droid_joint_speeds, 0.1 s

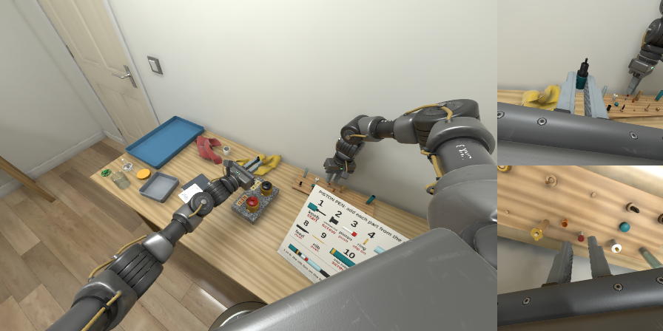R joints 82 56 -122 70 -52 8 129, 491 -560 66, 0 0 -100, 36 93 0, 22. L joints 39 -7 -60 55 -8 12 -152, 598 -237 194, 43 -90 0, -90 -43 0, 12. Torso joints 875. Base. Head -20 48. Camera 125 -27 749, 63 -23 -74, -34 -94 0

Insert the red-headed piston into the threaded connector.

[-0.10, -0.06, 0.01, -0.09, 0.07, 0.01, 0.00, 0.80, 0.00, 0.00, 0.00, 0.00, 0.00, 0.00, 0.00, 1.00, -0.001, 0.000, 0.000, 0.00, 0.00, 0.00]
